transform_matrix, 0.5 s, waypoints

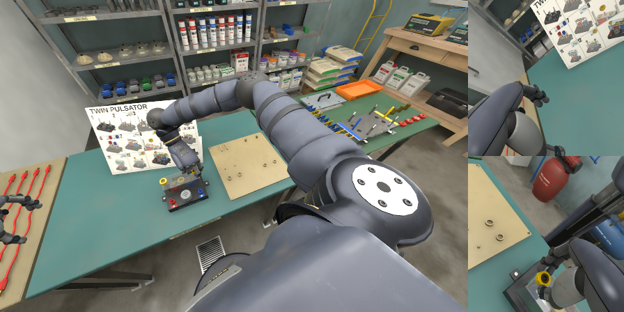R 475 -144 108, 1 -1 -100, -99 -11 -1, 17, tips 9 31 124, 25 61 125, 6 64 125, -10 43 56, -22 42 50. L 544 296 195, 2 1 -100, -96 28 -1, 75, tips 15 -2 124, 24 -91 126, 7 -92 126, -10 -41 66, -22 -39 59. Base. Head -39 51. Camera 110 -49 619, 49 -39 -78, -63 -78 0
right matrix: 0.111 -0.994 0.007 0.475 -0.994 -0.111 -0.005 -0.144 0.006 -0.006 -1.000 0.108; gripper: 0.017; thumb: 0.009 0.031 0.124; index: 0.025 0.061 0.125; middle: 0.006 0.064 0.125; ring: -0.010 0.043 0.056; little: -0.022 0.042 0.050
left matrix: -0.276 -0.961 0.018 0.544 -0.961 0.276 0.008 0.296 -0.012 -0.015 -1.000 0.195; gripper: 0.075; thumb: 0.015 -0.002 0.124; index: 0.024 -0.091 0.126; middle: 0.007 -0.092 0.126; ring: -0.010 -0.041 0.066; little: -0.022 -0.039 0.059
base: 0.000 0.000 0.000
head: -0.678 0.890

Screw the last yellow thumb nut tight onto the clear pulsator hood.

right matrix: -0.115 -0.993 0.003 0.474 -0.993 0.115 -0.007 -0.143 0.006 -0.004 -1.000 0.108; gripper: 0.002; thumb: 0.021 0.046 0.120; index: 0.022 0.055 0.123; middle: 0.006 0.056 0.122; ring: -0.010 0.044 0.056
left matrix: -0.276 -0.961 0.018 0.544 -0.961 0.276 0.007 0.297 -0.012 -0.015 -1.000 0.196; index: 0.024 -0.091 0.125; ring: -0.010 -0.041 0.065; little: -0.021 -0.039 0.059
head: -0.675 0.889
